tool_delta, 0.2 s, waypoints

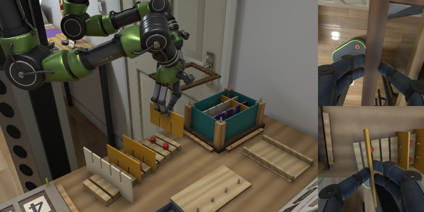R 13 418 720, -10 99 -11, -68 -15 -72, 0, tips 0 -7 145, 12 8 147, -12 9 146. L 46 423 1055, 0 100 0, 61 0 -79, 17, tips 0 18 145, 12 -16 146, -12 -16 145. Base. Camera 566, -1 49 87, 100 2 0

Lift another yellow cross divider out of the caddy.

R486541542500500497500t500515493i500487494m500489495 L500500500500500500485t500477490i500518492m500516493 B500500500
